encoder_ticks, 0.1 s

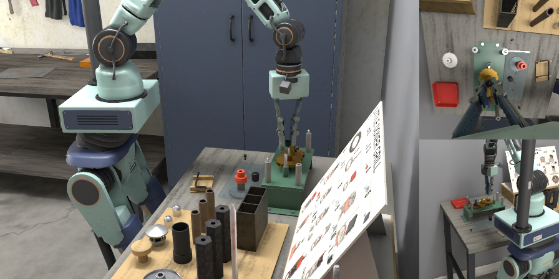R joints -6 36 -19 105 17 42 59, 508 -73 167, 0 0 -100, -99 -16 0, 13. Torso joints 417. Base. Camera 490 -1288 672, -15 91 -38, 99 14 -5
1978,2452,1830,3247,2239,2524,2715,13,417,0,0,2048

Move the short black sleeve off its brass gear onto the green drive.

2009,2423,1822,3271,2231,2531,2679,0,417,0,0,2048
